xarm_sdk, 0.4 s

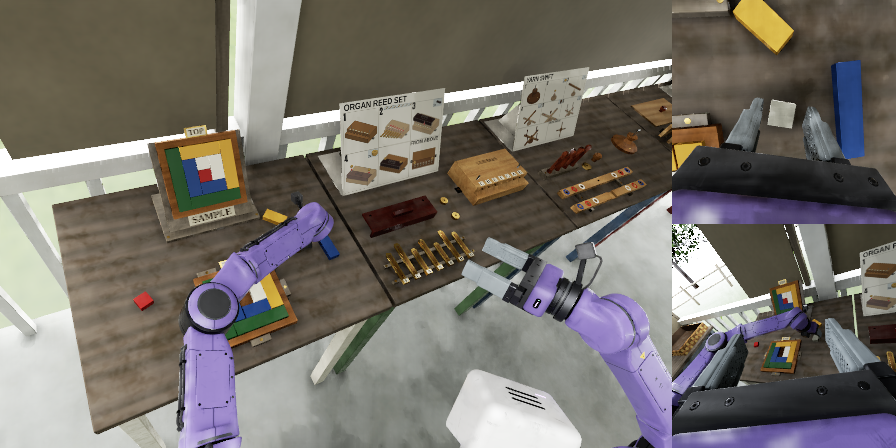R 413 -153 470, 63 73 -26, 69 -68 -24, 94. L 699 122 46, 37 8 -93, 21 -98 0, 49. Base. Camera 47 239 1003, 59 -19 -78, -2 -97 22
right.set_servo_cartesian([413.1, -152.5, 469.6, -136.8, -69.1, 4.0])
right.set_gripper_position(850)
left.set_servo_cartesian([698.8, 122.4, 46.3, -179.9, -22.1, 12.0])
left.set_gripper_position(445)
base.move(0.0, 0.0, 0.0)

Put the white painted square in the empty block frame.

left.set_servo_cartesian([698.5, 122.6, 28.2, -180.0, -22.1, 12.1])
